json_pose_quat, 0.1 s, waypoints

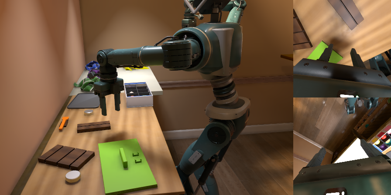R 296 -293 1160, 0 0 -100, 0 100 0, 110. L 246 502 964, 0 0 -100, -16 -99 0, 56. Base. Camera -413 1197 1332, 54 -78 -32, -82 -57 -2
{"right": {"position": [0.296, -0.293, 1.160], "rotation": [0.000, 0.000, 1.000, 0.000], "gripper": 0.110}, "left": {"position": [0.246, 0.502, 0.964], "rotation": [0.000, -0.997, 0.081, -0.001], "gripper": 0.056}, "base": [0.000, 0.000, 0.000]}

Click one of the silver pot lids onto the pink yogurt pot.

{"left": {"position": [0.201, 0.640, 0.964], "rotation": [0.001, -0.997, 0.075, 0.000]}, "base": [0.000, 0.000, 0.001]}
